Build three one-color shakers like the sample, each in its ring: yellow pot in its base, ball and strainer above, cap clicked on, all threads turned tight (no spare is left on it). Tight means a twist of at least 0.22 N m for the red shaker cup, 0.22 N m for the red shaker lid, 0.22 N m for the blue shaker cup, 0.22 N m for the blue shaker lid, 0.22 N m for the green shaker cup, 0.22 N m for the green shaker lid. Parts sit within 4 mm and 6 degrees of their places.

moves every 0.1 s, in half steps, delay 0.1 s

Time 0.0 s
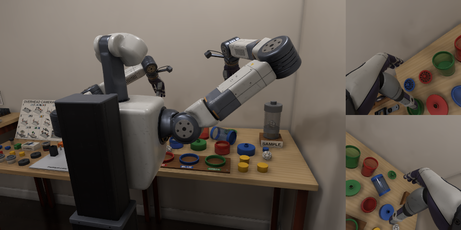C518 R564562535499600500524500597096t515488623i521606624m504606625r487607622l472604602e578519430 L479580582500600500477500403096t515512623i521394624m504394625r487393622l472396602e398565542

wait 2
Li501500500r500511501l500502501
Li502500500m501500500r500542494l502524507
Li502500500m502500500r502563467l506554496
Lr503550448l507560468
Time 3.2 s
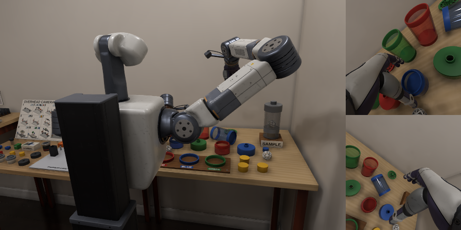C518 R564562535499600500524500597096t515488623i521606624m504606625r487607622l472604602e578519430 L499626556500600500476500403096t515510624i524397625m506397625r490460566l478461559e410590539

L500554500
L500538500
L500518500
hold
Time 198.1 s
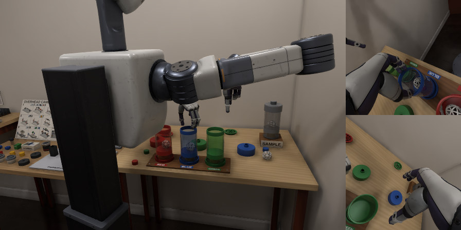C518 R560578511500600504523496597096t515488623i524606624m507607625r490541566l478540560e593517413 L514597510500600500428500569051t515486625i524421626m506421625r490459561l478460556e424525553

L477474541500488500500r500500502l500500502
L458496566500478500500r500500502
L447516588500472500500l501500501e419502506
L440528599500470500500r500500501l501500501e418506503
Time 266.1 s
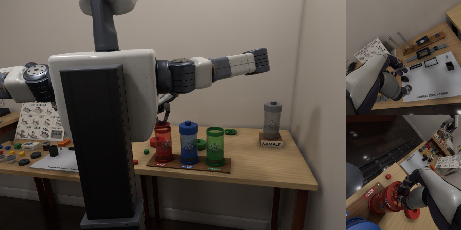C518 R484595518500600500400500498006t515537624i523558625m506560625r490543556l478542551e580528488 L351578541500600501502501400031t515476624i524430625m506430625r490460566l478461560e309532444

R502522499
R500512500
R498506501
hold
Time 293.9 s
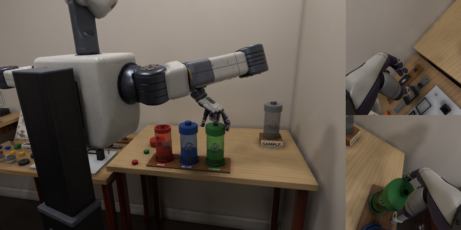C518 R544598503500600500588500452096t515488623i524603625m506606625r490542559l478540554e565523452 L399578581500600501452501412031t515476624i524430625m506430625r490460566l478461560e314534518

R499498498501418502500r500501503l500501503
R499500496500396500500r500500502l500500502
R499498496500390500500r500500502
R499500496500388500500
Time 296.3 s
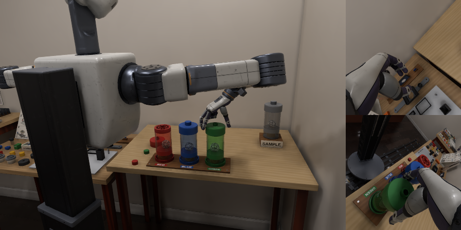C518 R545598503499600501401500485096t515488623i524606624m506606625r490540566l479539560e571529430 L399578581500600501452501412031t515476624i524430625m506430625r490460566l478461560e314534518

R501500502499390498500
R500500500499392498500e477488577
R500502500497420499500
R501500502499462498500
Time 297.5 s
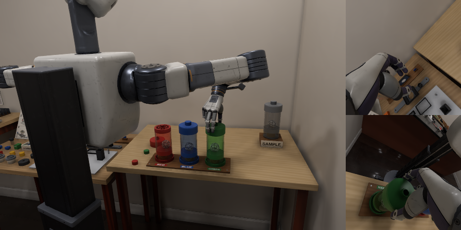C518 R544598503500600500446500416087t515497624i524598625m506601625r490540566l479539560e566528451 L399578581500600501452501412031t515476624i524430625m506430625r490460566l478461560e314533518

Rt500501500i500501500m500495500
Rt500503500i500498500m500499500
Rt501517501i499491501m500493500r500500499l500500499
Rt501531500i499485502m500487500r500500497l500500497
Rt502538497i499482501m500482499
R500502500i499481501r500500497l501500497
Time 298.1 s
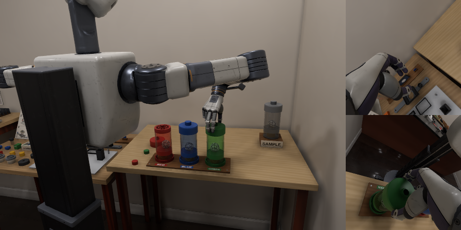C518 R545598503500600500446500416082t515500624i524597625m506597625r490540565l479540558e566528451 L399578581500600501452501412031t515476624i524430625m506430625r490460566l478461560e314533518

R500508500r500500497
R499514498500514500500l501501498
R499514498500554500500r500500497l500500498e510506471
R501514497500592500500e519510442
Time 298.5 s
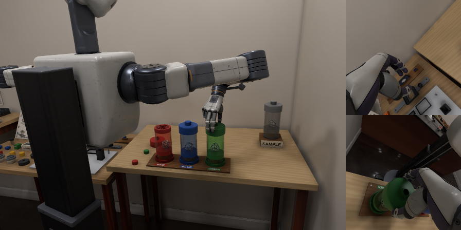C518 R544598503500600500443500418081t515501624i524596625m506597625r490540561l479540555e566528450 L399578581501600501452501412031t515476624i524430625m506430625r490460566l478461560e314533518

R503514497500614500500r500501497l500500498e523512419
R500514496501616502500e522512404
R500514496501620502500e518508393
R499514496500618500500r500501498l500501498e511502391
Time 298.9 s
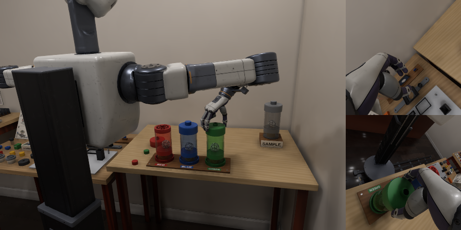C518 R545598503501600500404501474081t515500624i524596625m506596625r490541558l479540553e570529436 L399578581501600501452501413031t515476624i524430625m506430625r490460566l478461560e314533518

R499512496500618500500e505500392
R499512496500614500500e499500398
R499512496501604502500r499502499l500501500e494498415
R499512496501594502500
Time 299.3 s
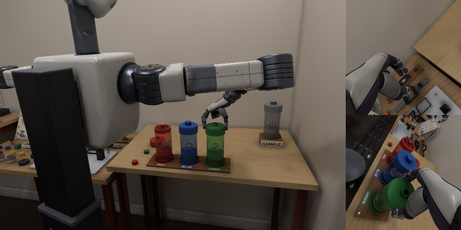C518 R545599503501600500414501551081t514500624i524596625m506596625r490542556l478541551e571529416 L399577581501600501452501412031t515476624i524430625m506430625r490460566l478461560e314534518

R497512499500584500500
R497512499500578500500
R496512500500574500500
R497512499500572500500t505537496i498482501e498516482
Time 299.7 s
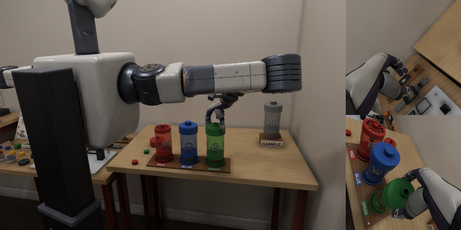C518 R544599502500600500458500591081t513500624i524596625m506596625r489543556l478542551e570528404 L399578581501600501452501412031t515476624i524430625m506430625r490460566l478461560e314534518

R497512499500572500500
R497512499500572500500
R496512500498574501500
R496510501501584502500
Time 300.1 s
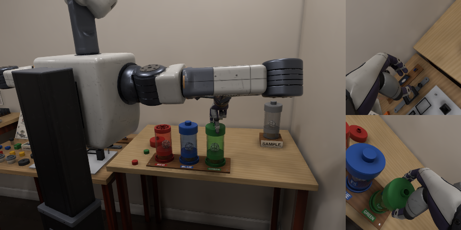C518 R544599502501600500507500600081t514501624i524597625m506597625r489543556l478542551e569530402 L399577581501600501452501412031t515476624i524430625m506430625r490460566l478461560e314534518

R499512503501596502500
R499524503500586500500
R499540503500564500500
R498546501498568501500t503536496e503514589
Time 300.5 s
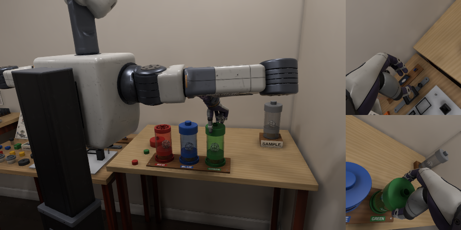C518 R544599503500600501561500579081t514501624i523597625m506597625r489543556l478542551e571531413 L399577581501600501452501412031t515476624i524430625m506430625r490460566l478461560e315534518

R501544502496594501500e498514616
R501534504496614501500e489516632
R501532504496622501500e482528624
R503532501497622503500e475532607
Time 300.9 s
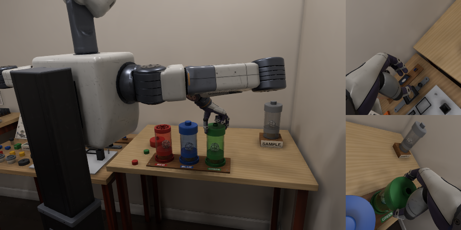C518 R543601503500600502595499531081t511502624i524597625m506598625r489543556l478542551e570532432 L398577581501600501452502412031t515476624i524430625m506430625r490460566l478461560e314533518

R504532499497620503500e472516593
R503532497497590503500e479498565
R501530497496546501500
R501530497
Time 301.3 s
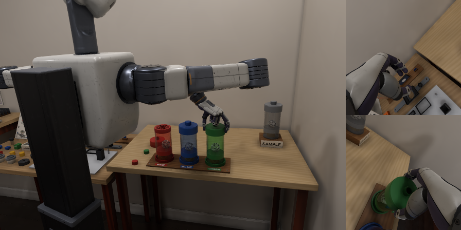C518 R544601504501600502590500457080t508503624i525597625m507599624r489543556l478542551e566533450 L398578581501600501452501412031t515476624i524430625m506430625r490460566l478461560e314534518

hold
hold
R501522497t505523500i498487502m499488501
R502514499t501505501i500497501m500497501e498492505 Le500498500
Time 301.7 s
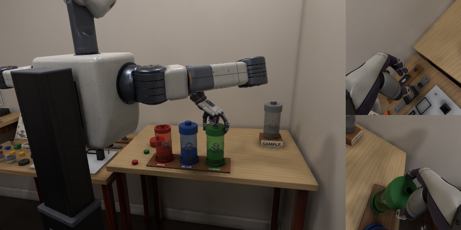C518 R544601504501600501588499452081t509503624i526598625m507599624r489543556l478542551e566533451 L398577581501600501452501412031t515476624i524430625m506430625r490460566l478461560e314534518

R502508499t500498500i500501500m500501500e498484505
R500502500t500497500i500503500m500503500e498480505
R498496501t501493500i499506500m500506500r500499501l500500501
R498496501t504484498i498505500m500507500r500498504l501498503
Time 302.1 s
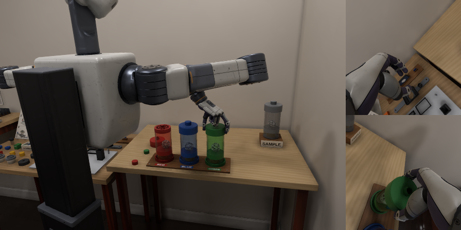C518 R544602504500600500588500452088t508499624i526601625m507601625r489543556l478542551e565530452 L399578581500600501452501412031t515476624i524430625m506430625r490460566l478461560e314534518

Rt505488498i498504499r500499503l501497504
R500498500t505495499i498503499m500502500r500499506l500499504
R500490500i498502499l500500503
R500478500t502501501i499500500r500500502l500500503e499472498
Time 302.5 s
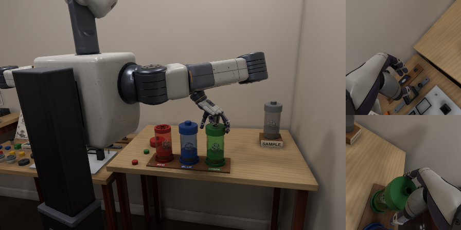C518 R543601504500600500588500452096t514487622i524607624m507607625r490541561l478540556e565529452 L399577581500600501452501412031t515476624i524430625m506430625r490460566l478461560e314534518

R500460500i500499501r500500502e496448500
R500448500r500500502l501500502e493434498
R500452500m500499500e491442499
R500468500r500500502l501500501e492462501
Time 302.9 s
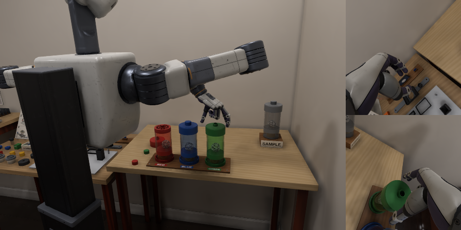C518 R544592504500600500588500452096t515487623i523605624m507607625r490541564l478540558e564520452 L399577581500600501452501412031t515476624i524430625m506430625r490460566l478461560e314534518

R500484500
Rr500499501
hold
hold
R485496506500494500500t500506502i501494501m500493501
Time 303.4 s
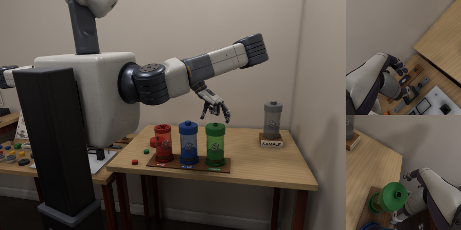C518 R544589504500600500588500452096t515487623i523605625m507606625r490540566l479539559e564515451 L399578581500600501452501412031t515476624i524430625m506430625r490460566l478461560e314534518

R465490515500486500500t500512502i501488501m500487501e484476525
R434480529500476500500t500512501m500487500e467458548
R408472538500466500500t500511500i500494499m500489500e455458563
R389470545498458501500t500509500i500493499m500488500e445458571
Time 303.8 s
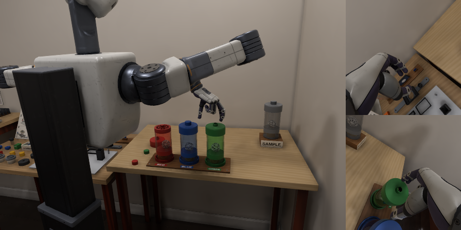C518 R537587506500600500592500460081t515498625i524593626m507595626r490540566l479539559e560511456 L399577581500600501452501412031t515476624i524430625m506430625r490460566l478461560e314534518

R385470547498452501500t500511500i500491500m500488500e434450571
R389476547500442500500t500511500i500490500m500489500e435456562
R393484544500430500500t500509500i500491500m500495500e445472552
R396494542501418502500t500502500i500496500m500497500e457484539
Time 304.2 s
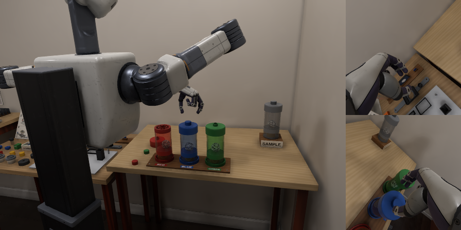C518 R514581516500600500600500492056t515511625i524583626m507580625r490540566l479539559e548502470 L399578582500600501452501412031t515476624i524430625m506430625r490460566l478461560e314534518

R400500541501410502500t500502500i500497500e464488530
R404514540500412500500m500498500e473506531
R408530538500420500500t500507499i499495499m500496499r500500499l500500499e479528535
R415558536501432502500t500501500i500499500m499500500r500500501l500500501
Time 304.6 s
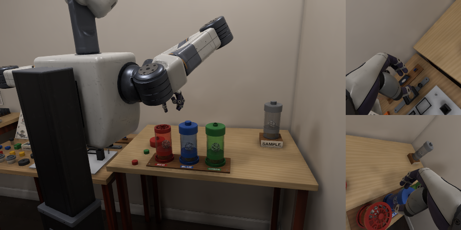C518 R494581524501600500587500549048t515515625i524578626m507577625r490540566l479539559e540500478 L399578581500600501452501412031t515476624i524430625m506430625r490460566l478461560e315534518

R423582535501444502500m500501500
R426600531501452502500t500498500m500502500r500500501
R426606531501456502500m500501500e467588550
R428608531501456502500e472608540
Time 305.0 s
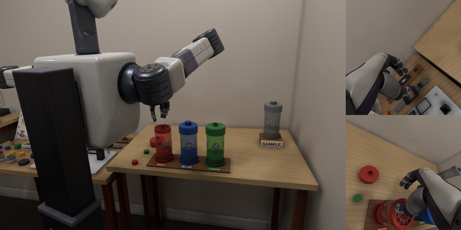C518 R477596531501600499559500581045t515516625i524577626m506577625r490540567l478539560e533511488 L399578581500600501452501412031t515476624i524430625m506430625r490460566l478461560e314534518

R430610530501458502500e479628529
R439602527503462501500e485624516 Le500506500
R449592523503468501500e487616505
R469570514503480501500e491582499
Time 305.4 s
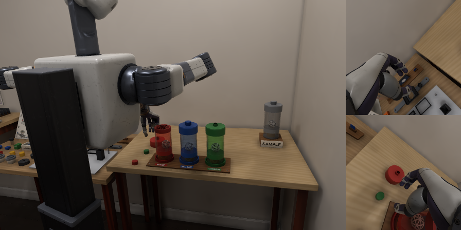C518 R463617537500600499533500594046t515516624i524577626m506577625r490540567l478539560e528534495 L399578581500600501452501412031t515476624i524430625m506430625r490460566l478461560e314534518

R485548506500492500500e493548498
R497524503500498500500
R501508502
hold
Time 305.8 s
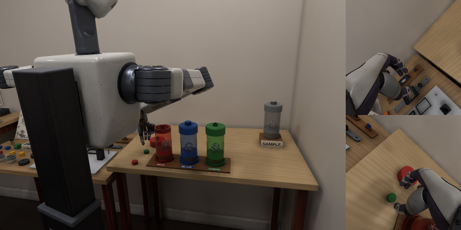C518 R458627539500600500524500597046t515516624i524577626m506577625r490540567l478539560e526545495 L399578581500600501452501412031t515476624i524430625m506430625r490460566l478461560e314534518

hold
hold
R500514500e506522493
R500530500e506548487
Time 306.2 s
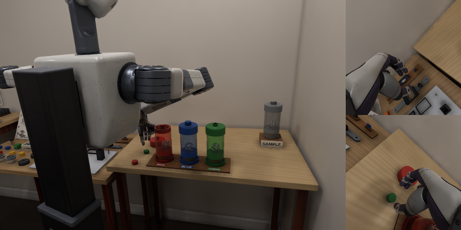C518 R458627539500600500524500597046t515516624i524577626m506577625r490540567l478539560e526545495 L399578581500600501452501412031t515476624i524430625m506430625r490460566l478461560e314534518

R500550500
R500560500
R500554500
R500538500e496538489
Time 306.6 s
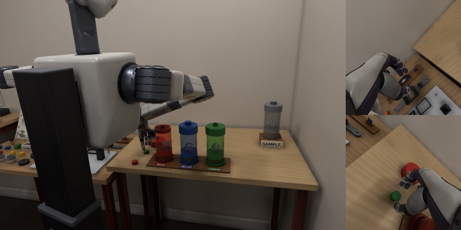C518 R459636539500600500524500597046t515516624i524577626m506577625r490540567l478539560e526555493 L399578581500600501452501412031t515476624i524430625m506430625r490460566l478461560e314534518

R500520500
hold
hold
hold
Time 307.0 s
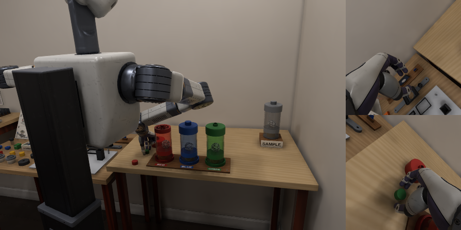C518 R459641539500600500524500597046t515516624i524577626m506577625r490540567l478539560e526560491 L399578581500600501452501412031t515476624i524430625m506430625r490460566l478461560e314534518

Rt500505500i500494500m500495500
hold
Rt500505500i500493500m500495500
Rt500504500i500493500m500495500
Rt500504500i500493500m500495500
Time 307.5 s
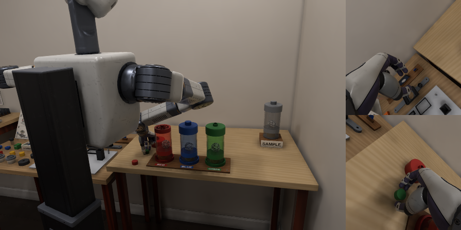C518 R459641539500600500524500597036t515521624i524571626m506572625r490540567l478539560e526560491 L399578581500600501452501412031t515476624i524430625m506430625r490460566l478461560e314534518

Rt500504500i500493499m500495500
Rt500504500i500493499m500495500
Rt499500500i500498500m500495500
Rm500495500
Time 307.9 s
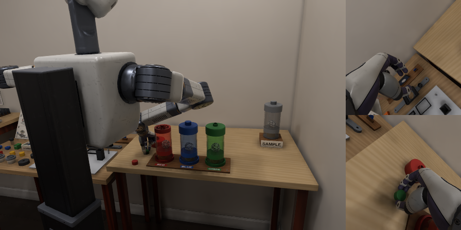C518 R459641539500600500524500597026t515524625i524563626m506566625r490540567l478539560e526560491 L399578581500600501452501412031t515476624i524430625m506430625r490460566l478461560e314534518

Rt500503500i499498500m500499500
Rt502516497i499493498m500496498r500500498l501500498
Rt503528491i498487495m500491495r500500497
R500498500t504535487i497483493m499485493r500500497l501500497
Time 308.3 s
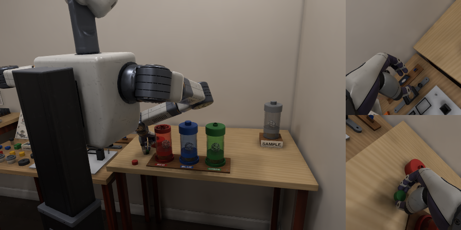C518 R459641539500600500524500597024t515524625i524562626m506564626r490540566l479539560e526559491 L399578581500600501452501412031t515476624i524430625m506430625r490460566l478461560e314534518

R500488500t504533487r500500497
R500474500i497482494m499484493r500500497l501500497
R500444500500496500500r500500497
R500416500500492500500i497482493r500500497l500500498e521444505
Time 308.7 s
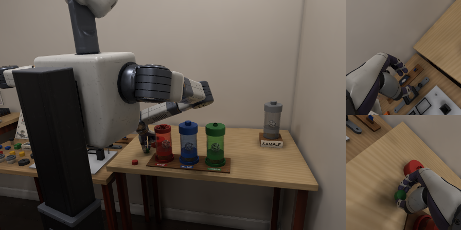C518 R459639539500600500524500597021t515527624i524562626m505564625r490540562l479540556e526558491 L399578581500600501452501412031t515476624i524430625m506430625r490460566l478461560e314534518

R501390502500486500500t503531488r500500497l500500498e527422505
R500380500500482500500e526416501
R500374500500480500500i496482493r500501498l500501498e531414493
R500372500498480501500e528412490
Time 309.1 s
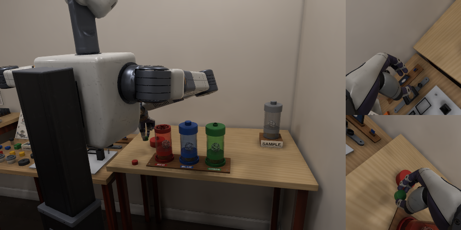C518 R458619539500600500516500599021t515527624i525561626m505564625r490540559l479540553e531545492 L399578581501600501452501412031t515476624i524430625m506430625r490460566l478461560e314534518

R501376497498480501500e528416483
R507380495500480500500r500501499l500501499e530418476
R526398490500480500500
R550426479500480500500
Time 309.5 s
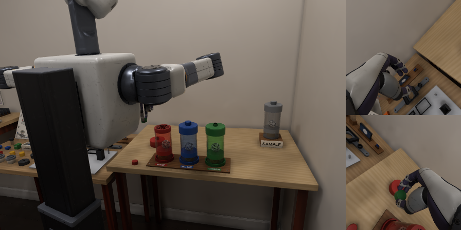C518 R459593539500600500502500600021t514527624i525561626m505564625r490541558l478541552e537528489 L399578581501600501452501412031t515476624i524430625m506430625r490460566l478461560e314534518

R583460465498480501500r499501499
R606482457500480500500
R619496452500480500500e593498376
R620502449500480500500e584498365
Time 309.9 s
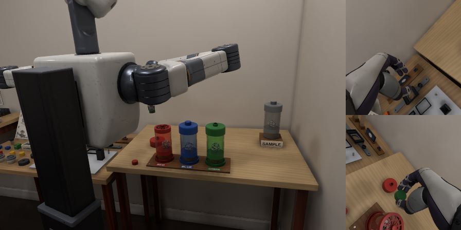C518 R473583533500600500487500599021t514527624i525561626m505564625r490542557l478541551e552522473 L399578581501600501452501412031t515476624i524430625m506430625r490460566l478461560e314534518

R618502450498480501500
R615500449497480499500
R616500451499480498500
R619500452500480500500
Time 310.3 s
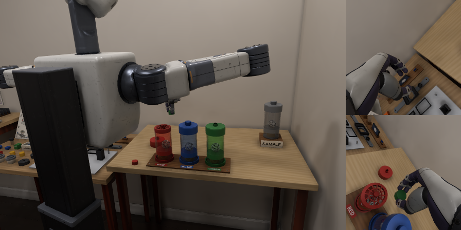C518 R497583522500600500474500596021t514527624i525561626m505564625r490542556l478541551e567522445 L399578581501600501452501412031t515476624i524430625m506430625r490460566l478461560e314534518

R619500452500480500500
R620500449500478500500
R618502450499478498500
R615504453499480498500e492510415
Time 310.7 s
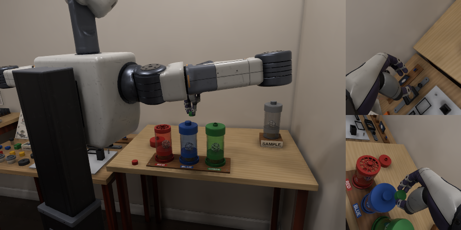C518 R522583512500600500461500592021t514527624i525561626m505564625r490542556l478541551e571526418 L399578581501600501452501412031t515476624i524430625m506430625r490460566l478461560e314534518

R596512460499482498500e492512439
R574518471500486500500e494514460
R544524482e496510482
R523522492499496498500
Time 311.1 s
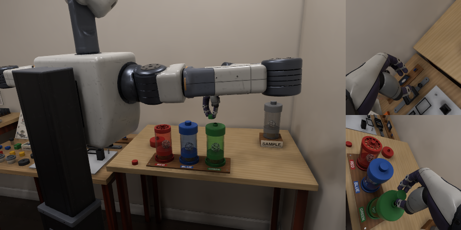C518 R541585504500600500450499586021t514527624i525561626m505564625r490542556l478541551e570529404 L399577581501600501452501412031t515476624i524430625m506430625r490460566l478461560e314533518

R504514499
hold
hold
R500500500
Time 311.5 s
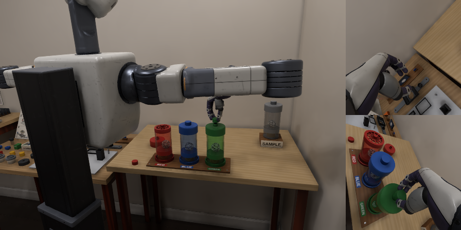C518 R544588503500600500448500586021t514527624i525561626m505564625r490542556l478541551e569530403 L399578581500600501452501412031t515476624i524430625m506430625r490460566l478461560e314534518

hold
R500502500
R498506501
R496514501
R496520501t504531488i496481493r500501499
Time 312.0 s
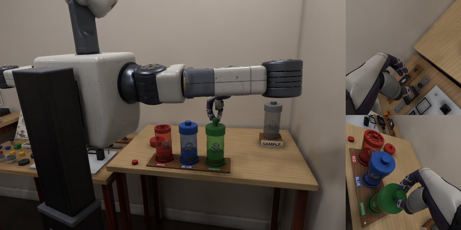C518 R544589503500600500448500586021t514527624i525561626m505564625r490542556l478541551e570530403 L399578581500600501452501412031t515476624i524430625m506430625r490460566l478461560e314534518

R498522501
R500516500
R500510500
hold
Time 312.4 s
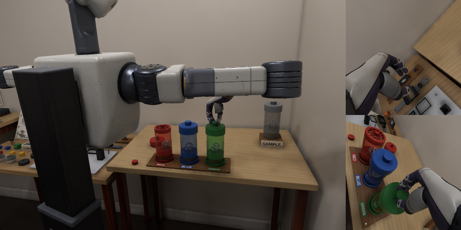C518 R544592503500600500448500586021t514527624i525561626m505564625r490543556l478541551e570531404 L399578581500600501452501412031t515476624i524430625m506430625r490460566l478461560e314534518

hold
R501508502
R501512502
R500518500
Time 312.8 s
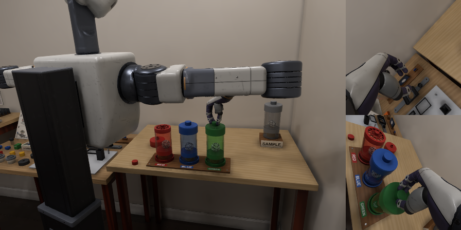C518 R544593503500600500448500586021t514527624i524561626m505563625r490543556l478541551e570531404 L399578581501600501452501412031t515476624i524430625m506430625r490460566l478461560e314534518

R500524500
R500528500t505533487
R503530501
R503532501t504534487i497486494
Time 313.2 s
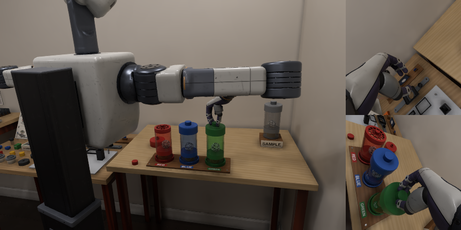C518 R543594503501600501448499586020t515525624i524558625m505562624r490543556l478541551e570531405 L399577581501600501452501412031t515476624i524430625m506430625r490460566l478461560e314534518

R503534501
hold
R504534500
hold
hold
